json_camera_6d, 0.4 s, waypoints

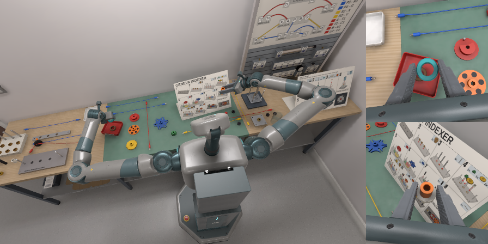R 281 -227 1300, -61 10 78, 48 -74 47, 39. L -535 -26 1356, -4 5 100, 97 -22 5, 47. Base. Camera 1192, -8 -57 -82
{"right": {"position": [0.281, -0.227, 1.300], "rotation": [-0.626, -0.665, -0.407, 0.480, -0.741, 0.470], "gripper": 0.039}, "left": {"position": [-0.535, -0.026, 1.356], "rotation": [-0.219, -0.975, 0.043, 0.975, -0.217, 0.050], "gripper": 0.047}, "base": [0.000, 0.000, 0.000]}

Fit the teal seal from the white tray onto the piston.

{"right": {"position": [0.281, -0.226, 1.299], "rotation": [-0.626, -0.664, -0.408, 0.480, -0.741, 0.469], "gripper": 0.029}, "left": {"position": [-0.536, -0.025, 1.356], "rotation": [-0.220, -0.975, 0.042, 0.975, -0.218, 0.050], "gripper": 0.046}, "base": [0.007, -0.124, -0.036]}
